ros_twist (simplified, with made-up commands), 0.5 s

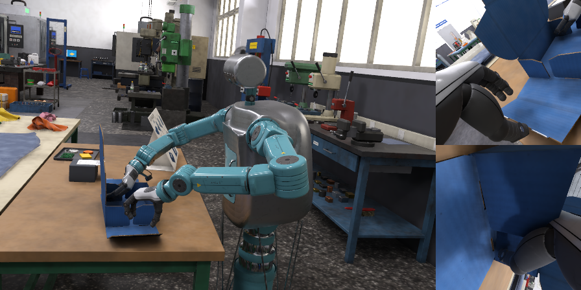R 585 -86 24, 77 2 -64, -6 100 -4, 0, tips 17 44 120, 21 58 123, 4 57 123. L 468 299 92, 10 -28 -95, -85 47 -23, 53, tips 15 -13 124, 21 -81 125, 4 -81 125. Base. Camera 507 1492 577, -20 -96 -20, -98 18 9

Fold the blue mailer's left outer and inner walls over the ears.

right_twist: {linear: {x: 0.000, y: 0.000, z: 0.000}, angular: {x: 0.00, y: 0.00, z: 0.00}}
right_gripper: {position: 0.000}
right_thumb: {thumb_x: 0.000, thumb_y: 0.000, thumb_z: 0.000}
right_index: {index_x: 0.000, index_y: 0.000, index_z: 0.000}
right_middle: {middle_x: 0.000, middle_y: 0.000, middle_z: 0.000}
left_twist: {linear: {x: 0.016, y: 0.074, z: -0.065}, angular: {x: -0.34, y: 0.28, z: 0.49}}
left_gripper: {position: 0.053}
left_thumb: {thumb_x: 0.000, thumb_y: 0.000, thumb_z: 0.000}
left_index: {index_x: 0.000, index_y: 0.000, index_z: 0.000}
left_middle: {middle_x: 0.000, middle_y: 0.000, middle_z: 0.000}
cmd_vel: {linear: {x: 0.000, y: 0.000}, angular: {z: 0.000}}
